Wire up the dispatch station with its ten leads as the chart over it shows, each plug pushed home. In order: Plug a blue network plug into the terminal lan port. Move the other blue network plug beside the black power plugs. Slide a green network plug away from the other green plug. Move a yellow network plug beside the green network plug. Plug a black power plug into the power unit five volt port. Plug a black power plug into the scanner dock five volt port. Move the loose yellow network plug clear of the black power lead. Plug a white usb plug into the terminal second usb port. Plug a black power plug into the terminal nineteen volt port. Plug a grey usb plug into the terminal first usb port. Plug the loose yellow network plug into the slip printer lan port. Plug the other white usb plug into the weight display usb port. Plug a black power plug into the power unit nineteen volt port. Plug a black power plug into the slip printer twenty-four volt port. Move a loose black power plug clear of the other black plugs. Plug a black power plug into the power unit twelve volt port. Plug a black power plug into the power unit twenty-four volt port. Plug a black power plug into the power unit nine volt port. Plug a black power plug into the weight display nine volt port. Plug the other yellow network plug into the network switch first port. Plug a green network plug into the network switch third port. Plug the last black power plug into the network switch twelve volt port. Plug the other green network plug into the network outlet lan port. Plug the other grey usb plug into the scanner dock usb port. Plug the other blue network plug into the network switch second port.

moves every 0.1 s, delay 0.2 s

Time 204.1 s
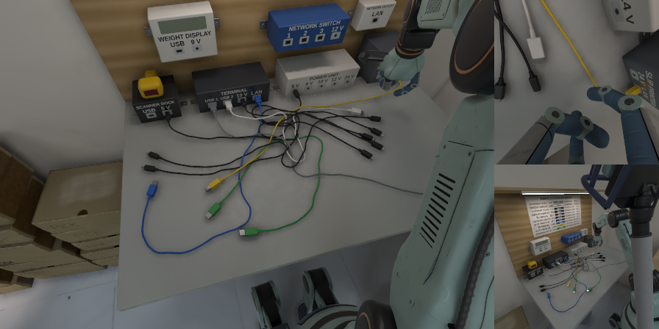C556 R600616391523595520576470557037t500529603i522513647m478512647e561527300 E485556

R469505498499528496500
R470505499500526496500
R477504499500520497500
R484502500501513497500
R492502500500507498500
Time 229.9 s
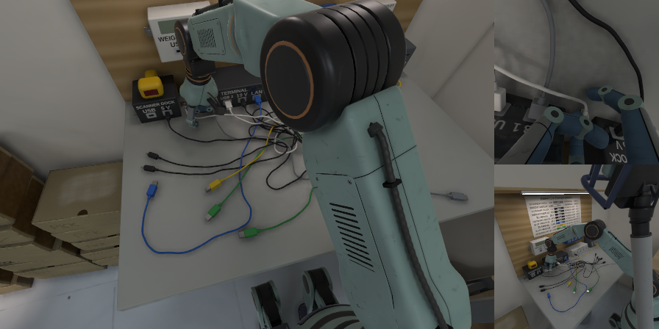C556 R465628378484598511402486483036t500528602i522512647m478512647e519537302 E485556

hold
Ri489494500m511494500
Ri492496499m508495499
hold
Ri497498499
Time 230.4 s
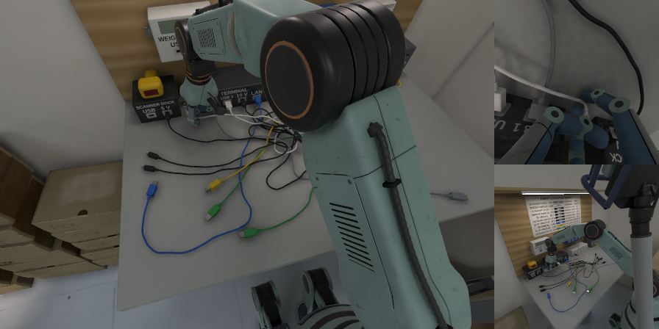C556 R465628378484598511402486483022t500528602i513507648m488507648e519537302 E485556

hold
hold
hold
Rt500500499
hold
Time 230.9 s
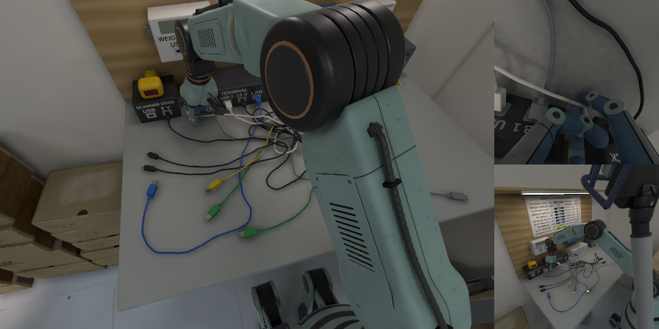C556 R465628378484598511402486483014t500528602i508504647m492504647e519537302 E485556

hold
R501496493t500500501
R502491485
R503490480500499500500
R503492478499498500500
R502493476498496500500
R502494474498495500500
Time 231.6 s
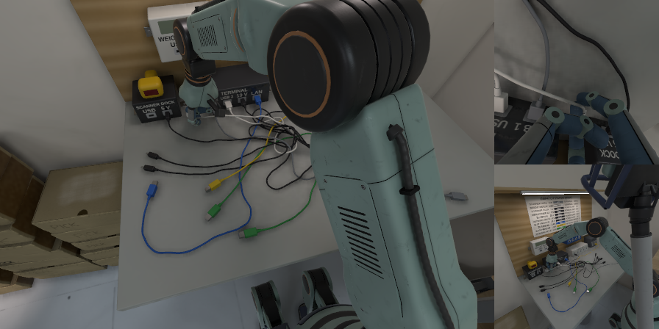C556 R466626372484598511403486482014t500528602i508504647m492504647e521532298 E485556

R503496472498494500500t500500499
R503498473497494500500
R503499473496494500500
R502501473496493500500
R502504475495493500500
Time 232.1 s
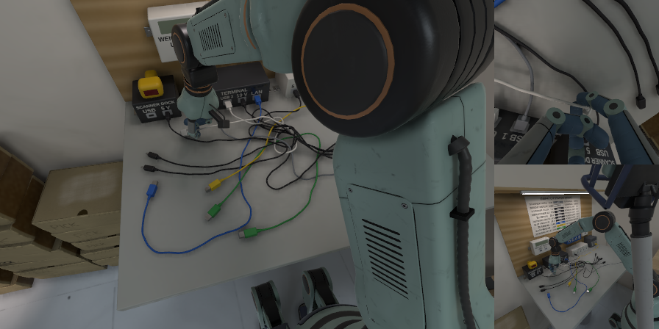C556 R467623358483598507405485474014t500528602i508504647m492504647e525525290 E485556

R502508479495494500500t500500501
R501513487495496500500
R500514495495498499500
R500510499
R500504500
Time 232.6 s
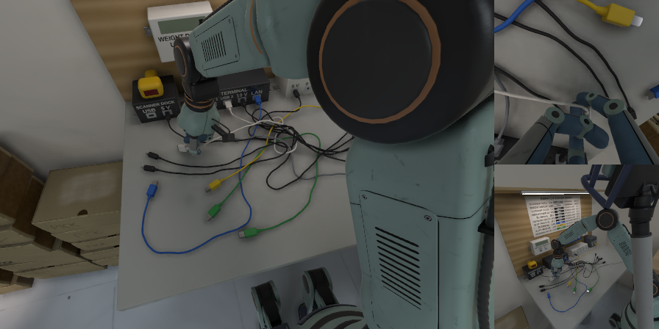C556 R468626346482598497408483465014t500528602i508504647m492504647e526523287 E485556

Rt500500499
hold
hold
Ri510506499m490506499
hold
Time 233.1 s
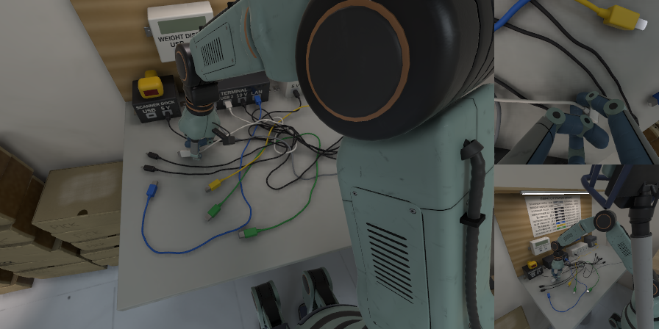C556 R468629346483598494408482465014t500528602i508504647m492504647e525524289 E485556

Rt500500501i511507500m489507500
Ri508505501m492505501
hold
hold
hold
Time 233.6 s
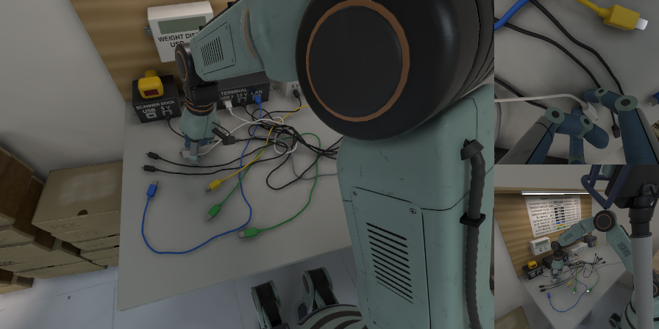C556 R468629346483598494408482465030t500528602i518510646m482510646e525524289 E485556

hold
hold
hold
hold
hold
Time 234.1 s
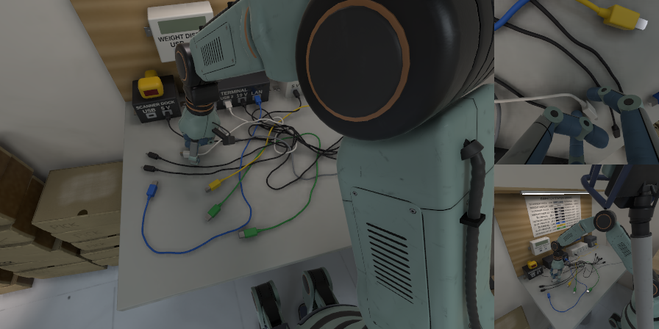C556 R468629346483598494408482465035t500528603i521512647m479512647e525524289 E485556

hold
R499500500499504502500
R497500500499509504500
R496500500500512506500
R495501500499512506500
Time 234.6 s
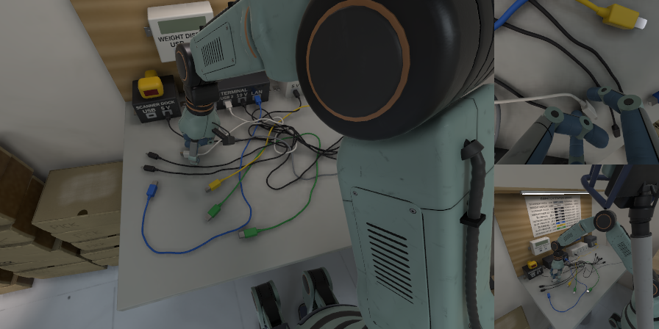C556 R468629346482598494407481467035t500528603i521512647m479512647e525524289 E485556

R495501500499512506500
R495501500499512507500
R496500500499510506500
R497500500498509505500
R498500503
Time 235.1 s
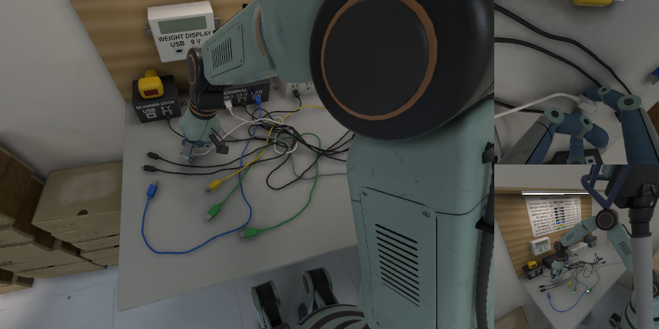C556 R465629346470595498405470489035t500528603i521512647m479512647e527523287 E485556

R499499505
R500498506500500501500
R500498507
R500498507500500500500
R500499506
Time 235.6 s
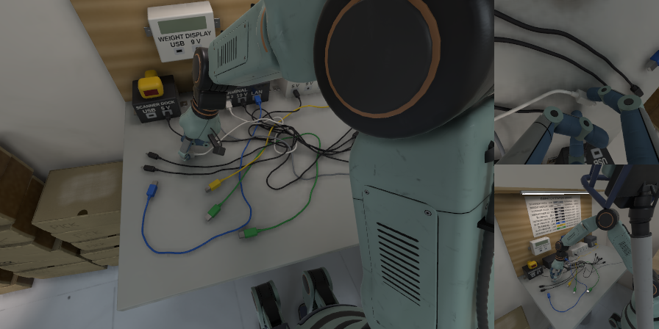C556 R464629347466594499406466497035t500528603i521512647m479512647e528523288 E485556

R501499507
R501500507
R500501505
R500499504
R500491502
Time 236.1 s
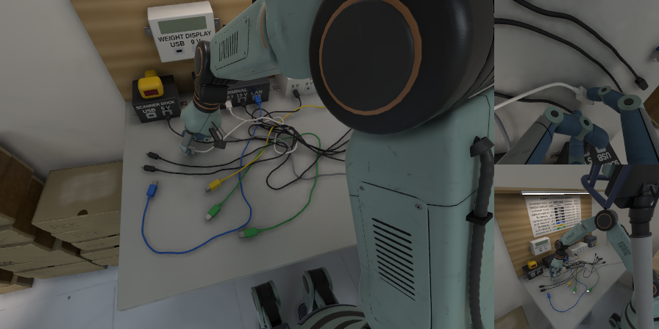C556 R464628351465594499406465497036t500528602i521512647m479512647e527524290 E485556

R501484499500501502500
R502483494500503507500
R504484490500504511500
R504488490500504511500
R504493493500503509500
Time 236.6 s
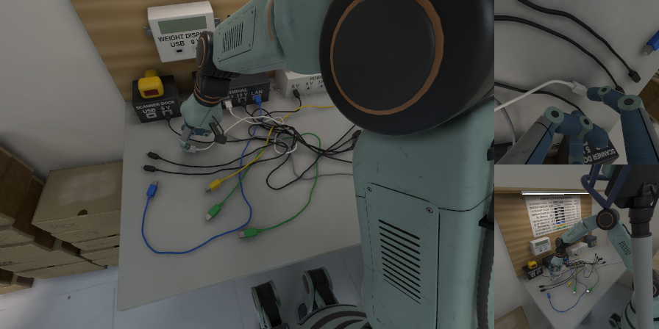C556 R465623351461592500408461499036t500528603i521512647m479512647e529522287 E485556

R502497497500502505500
R500499499
hold
hold
R499503501497496498500
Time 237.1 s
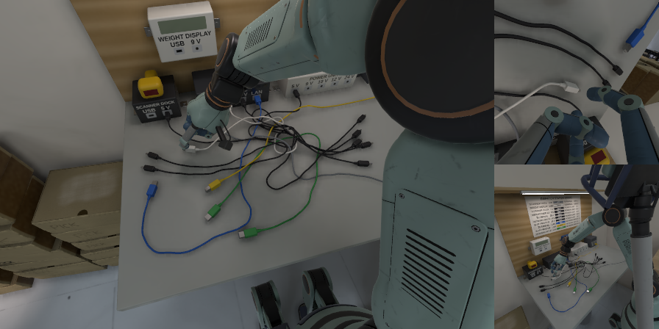C556 R466619348450587502414450503035t500528603i521512647m479512647e534518283 E485556

R498506502495492495500
R497509504493490493500
R497510504491489493500
R498511504491489493500
R498512504492489494500
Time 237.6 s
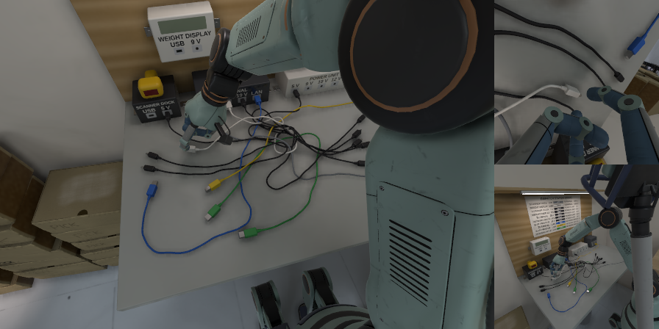C556 R465621349456589492410456498036t500528602i521512647m479512647e530522288 E485556

R498515502495493497500
R499516500498497499500
R500510495
R500504491
R500502489
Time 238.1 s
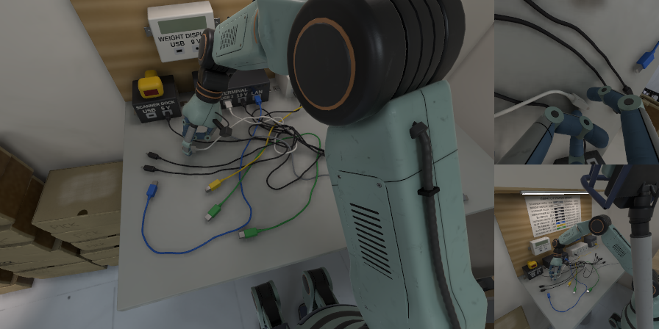C556 R465629349466591475408462489036t500528603i521512647m479512647e524531298 E485556

R500501489m499499500
R501501489m499498500
R502501491
R503496496m499497500
R503491501
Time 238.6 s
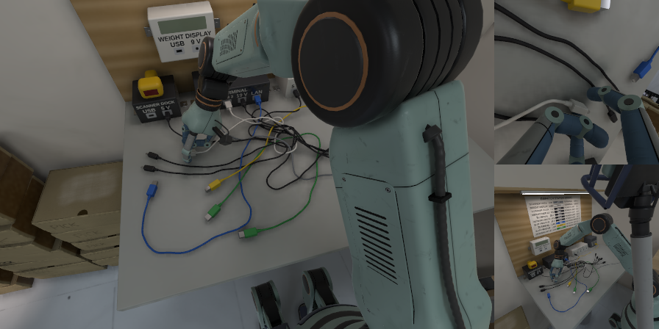C556 R465629344466591476408462489036t500528603i521512647m479513646e525529295 E485556

R503487500m500499500
R504487496m501501500
R505490492m501502500
R505494492
R502498495
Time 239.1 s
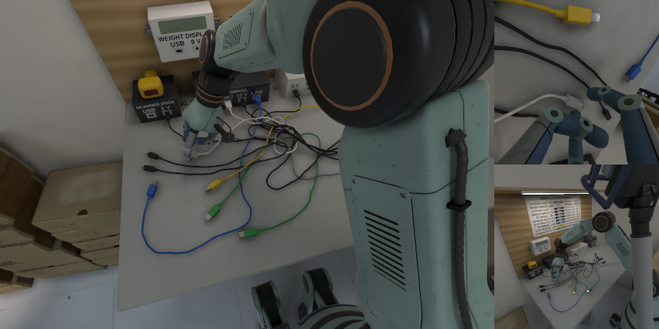C556 R466625343466591476408462489036t500528603i521512647m478511646e527526292 E485556

hold
hold
hold
R501502499
R502504498
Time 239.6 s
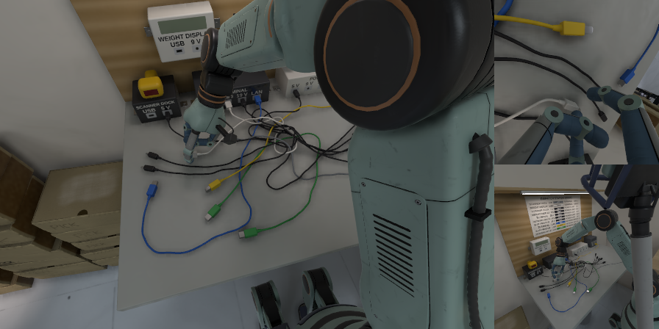C556 R468623341466591475408462489036t500528603i521512647m479512646e528524290 E485556

R502506499
R501507500
R500505500
Rm497499502
Rm494497503
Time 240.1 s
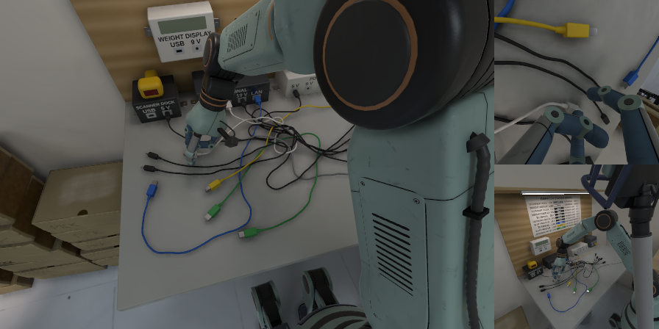C556 R468625340465591476408462489035t500528603i521512647m481513645e528524291 E485556

Rm492496504
Rm489496504
Rm488495504
Rm487495503
R500505502m486496502
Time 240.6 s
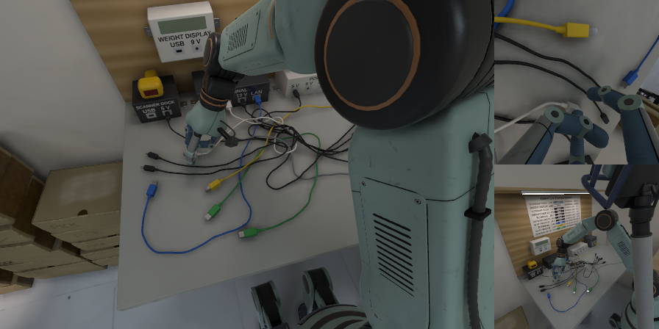C556 R468625341465591476408462489035t500528603i521512647m480512647e528524291 E485556

R500505504m485496501
R500504506m485497500
R500504508m484497500
R499505508m486497501
R499504507m500501501
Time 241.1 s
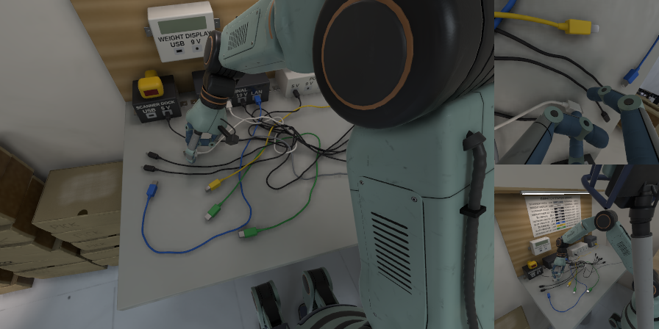C556 R468625342465591476408462489036t500528603i521512647m478512646e528525292 E485556

R500502507m510503500
R500502506m512503500
R500504505m509501499
R500504504m505500499
hold
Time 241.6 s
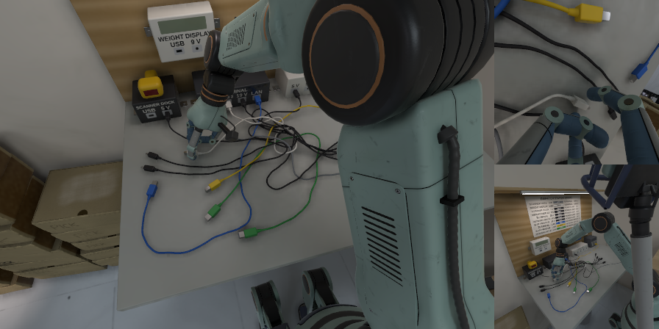C556 R468627346466591475408462489038t500528603i521512647m475512647e527527295 E485556

R500499501
R500490500501501501500m501500500
R500482501503503502500
R501482502507508505500
R500487502510511509500
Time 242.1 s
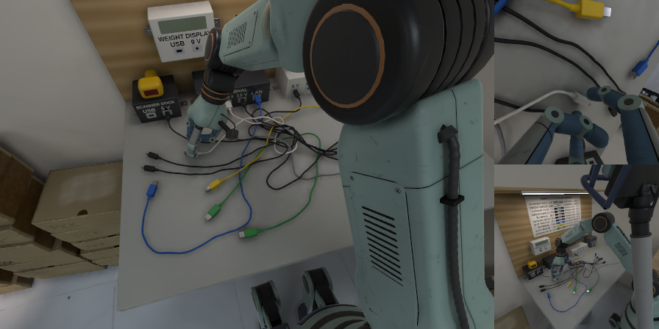C556 R468625347465591477408461490036t500528603i521512647m478512646e527527295 E485556

R500490502510511510500
R501493502508509508500
R500497501505505504500
R500499501
hold
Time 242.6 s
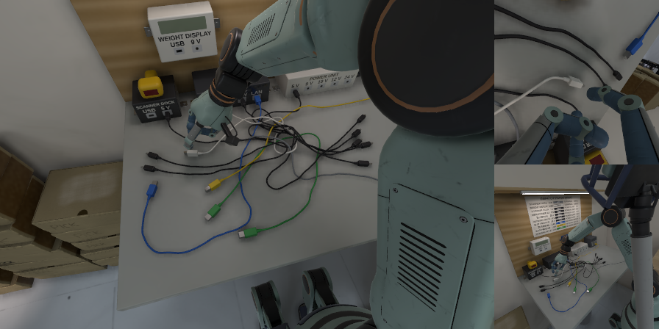C556 R468619348450587498413450498036t500528603i521512647m479512646e534519285 E485556

hold
R500507497500501501500
R500515494500501503500
R501518494500501503500
R501519495499501502500
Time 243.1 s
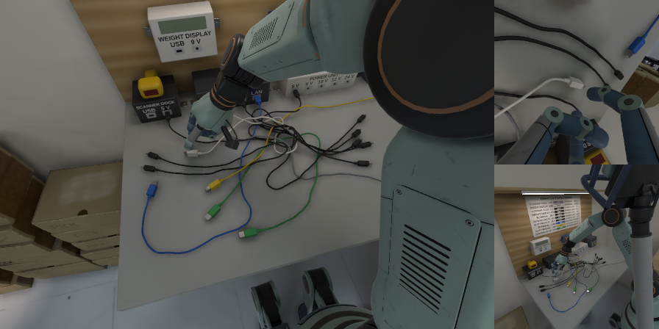C556 R468621348449586499414449499036t500528602i521512647m479512646e534519284 E485556

R500518497500501501500
R500515499
R500508499500500501500
hold
hold
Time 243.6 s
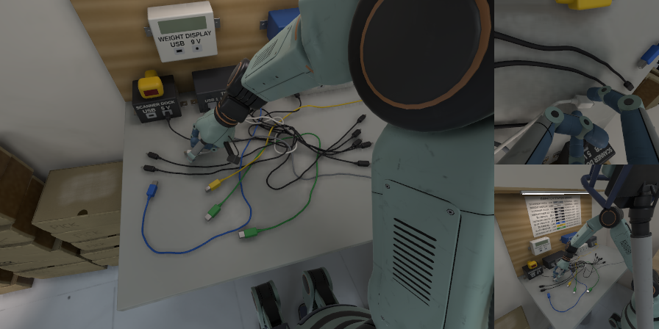C556 R468630346447584500416447500036t500528603i521512647m479512646e533521287 E485556

hold
Ri491495500m509495500
Ri482490493m517490493
Ri482489492m518490492
Ri482490490m518490490
Ri481491488m519492489
